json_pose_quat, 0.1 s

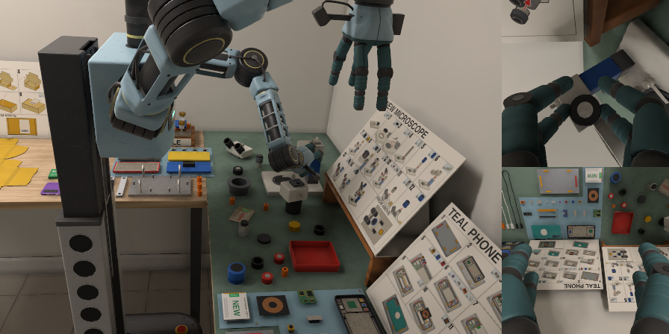R 442 -359 1341, 0 0 -100, 0 100 0, 112, tips 19 -66 131, 19 66 131, -19 66 131, -19 -66 131. L 559 177 940, 60 70 -38, -54 0 -84, 26, tips 19 21 131, 19 -21 131, -19 -24 132, -19 24 132. Base. Camera 169 -1008 1530, 14 88 -46, 99 -12 7
{"right": {"position": [0.442, -0.359, 1.341], "rotation": [0.001, 0.000, -1.000, -0.001], "gripper": 0.112, "thumb": [0.019, -0.066, 0.131], "index": [0.019, 0.066, 0.131], "middle": [-0.019, 0.066, 0.131], "ring": [-0.019, -0.066, 0.131]}, "left": {"position": [0.559, 0.177, 0.940], "rotation": [0.551, -0.701, 0.446, -0.079], "gripper": 0.026, "thumb": [0.019, 0.021, 0.131], "index": [0.019, -0.021, 0.131], "middle": [-0.019, -0.024, 0.132], "ring": [-0.019, 0.024, 0.132]}, "base": [0.000, 0.000, 0.000]}

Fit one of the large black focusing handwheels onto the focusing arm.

{"right": {"rotation": [0.001, 0.000, -1.000, 0.000]}, "left": {"position": [0.560, 0.180, 0.940], "rotation": [0.550, -0.702, 0.446, -0.079], "middle": [-0.019, -0.009, 0.128], "ring": [-0.019, 0.009, 0.128]}}
